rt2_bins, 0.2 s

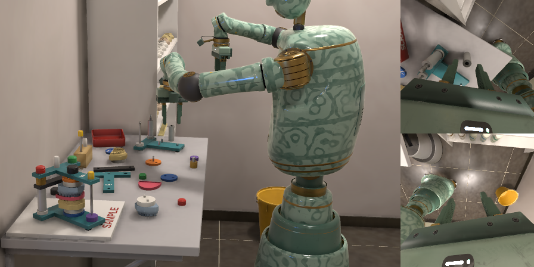R 413 -355 1047, 0 1 -100, 48 -88 -1, 60. L 516 -5 928, 0 0 -100, -90 -44 0, 42. Base. Camera -66 2020 1486, 22 -94 -28, -97 -24 3

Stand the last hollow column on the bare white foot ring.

0 128 128 128 128 128 128 116 128 128 115 128 128 128 158 128 128 128
